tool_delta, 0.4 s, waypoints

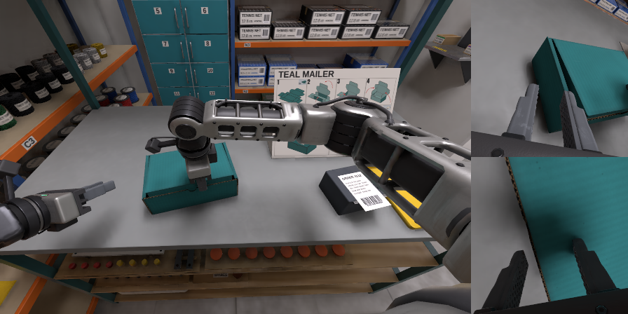R -92 395 320, -4 99 16, -26 -16 95, 50. L -309 363 266, 29 50 81, 94 -29 -15, 25. Base. Head -15 45. Camera 501, 0 71 71, 100 0 0

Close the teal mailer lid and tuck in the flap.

R500498514518500500500 L500500500 B500500500 E504498
